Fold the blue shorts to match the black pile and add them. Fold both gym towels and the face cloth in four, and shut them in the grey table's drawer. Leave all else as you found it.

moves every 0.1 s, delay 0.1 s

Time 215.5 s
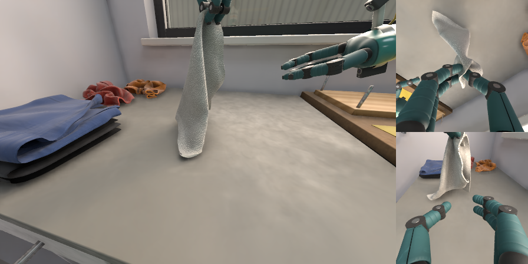C531 R549505327411535528530500595040t500471646i512527647m488529646e627472241 L507479340502600508446494584000t500509645i512493646m488492646e435440316 E514532

R476509508502499505500t500501500i500499500m500498500e487528510 L488490498500511501500e489489496
R474509509502499505500e484530510 L488488498500513501500
R474509509502500506500e482530510 L488489499500513501500
R474510509502500506500e481530510 L488490499500513501500
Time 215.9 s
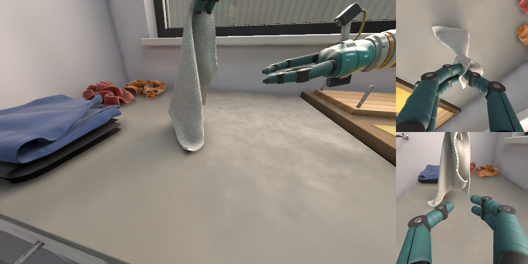C531 R539508331408528528529500596033t500475645i512524646m488526646e621484245 L502475339502600509460493591000t500509645i512493646m488492646e430435314 E514532

R475509509502499506500i500501500e481526510 L488489498500512501500m500522488e489492496
R478508508501499505500 L489490498500511501500e490489495
R481506507501500504500 L491491498500510501500e492489495
R485505505501500503500 L493494499500508501500e494495497
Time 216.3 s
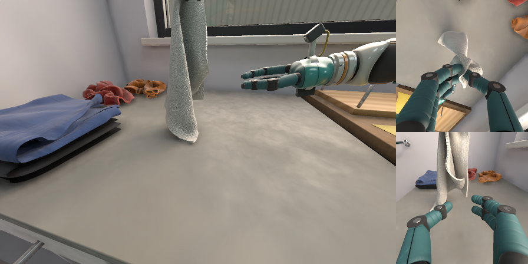C531 R528512334406519527528500596035t500473646i512526647m488526646e613495250 L497470338503600508477492597000t500509645i512493646m488493646e426432313 E514532

R489505504501500502500 L495495500500505500500e496496498
R494502502 L497498500500503500500e497499499
hold
hold
